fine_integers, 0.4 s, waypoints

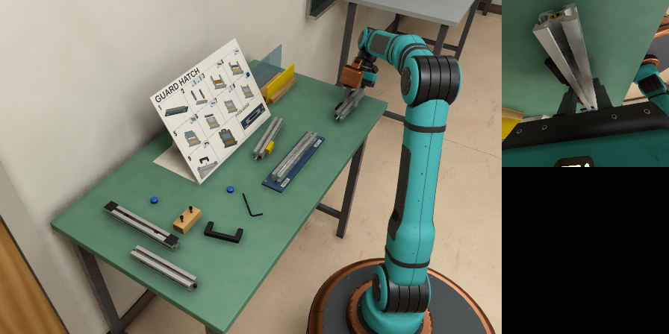R 488 -501 30, -1 50 -87, -100 -1 0, 30. Camera 17 824 977, 41 -60 -68, -82 -57 0
48810,-50061,3005,-19391,19207,5178,2975

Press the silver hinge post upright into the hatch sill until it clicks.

48594,-46188,9524,-14949,23823,2749,0
